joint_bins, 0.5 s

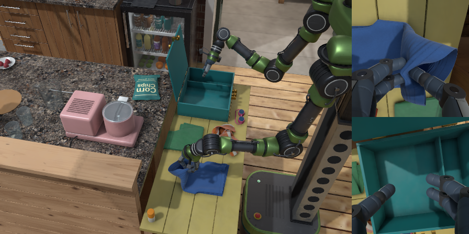R joints 17 14 104 46 -105 89, 587 -284 233, 31 0 -95, -8 -100 -2, 45, tips 0 -31 146, 12 31 147, -12 31 147. L joints 15 5 96 18 -54 156, 587 317 115, 17 -1 -99, 98 -8 17, 2, tips 0 6 144, 12 -15 146, -12 -11 145. Torso joints 728. Base. Camera 439 1291 1472, 14 -68 -72, -98 -20 -1

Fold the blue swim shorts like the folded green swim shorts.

128 128 128 128 128 128 91 128 128 128 128 128 128 128 128 128 142 93 159 156 147 101 0 128 128 128 128 128 128 128 128 128 128 128 128 128
